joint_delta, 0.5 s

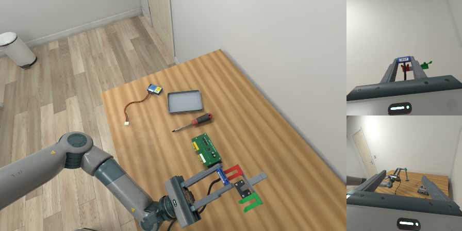R joints 33 12 2 137 -103 83 9, 522 -50 417, 38 92 -7, 88 -38 -28, 128. L joints 19 54 -41 99 -71 -73 -68, 667 553 250, 73 48 49, 55 -83 0, 45. Torso joints 732. Camera 592 432 748, -16 50 -85, 98 18 -8

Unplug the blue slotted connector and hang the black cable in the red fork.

L529484499434492536535490
